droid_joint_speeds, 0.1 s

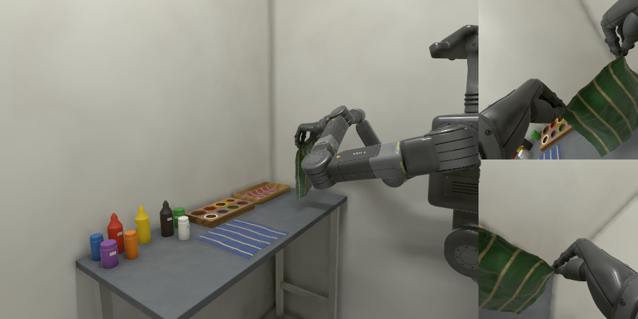R joints 54 12 -5 97 21 -81 0, 635 -211 308, 49 10 -87, 85 17 50, 0, tips 8 47 124, 21 46 124, 10 56 129, -13 47 121, -28 49 109. L joints 75 7 -57 96 10 -94 58, 581 -24 307, 50 0 -87, -87 0 -50, 0, tips 16 -43 124, 23 -51 126, 4 -45 124, -12 -43 120, -27 -48 110. Torso joints 322. Base. Camera -132 1037 448, 71 -68 -16, -70 -72 -3

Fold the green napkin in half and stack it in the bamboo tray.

[0.00, 0.00, 0.00, 0.01, 0.00, 0.00, 0.00, 1.00, 0.000, 0.000, 0.000, 0.000, 0.000, 0.000, 0.000, 0.000, 0.000, 0.000, 0.000, 0.000, 0.000, 0.000, 0.000, 0.00, 0.00, 0.00, 0.01, 0.00, 0.00, 0.00, 1.00, 0.000, 0.000, 0.000, 0.000, 0.000, 0.000, 0.000, 0.000, 0.000, 0.000, 0.000, 0.000, 0.000, 0.000, 0.000, 0.000, 0.164, 0.050, -0.08]
